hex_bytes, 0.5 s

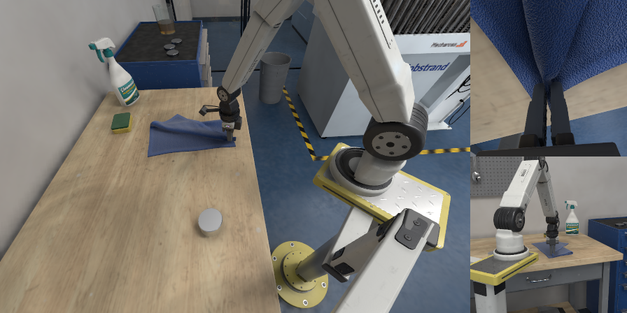R -19 502 512, 0 100 0, 19 0 98, 4. Camera 531, 0 77 64, 100 0 0

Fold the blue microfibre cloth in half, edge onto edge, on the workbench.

80A80379D8018028167FF
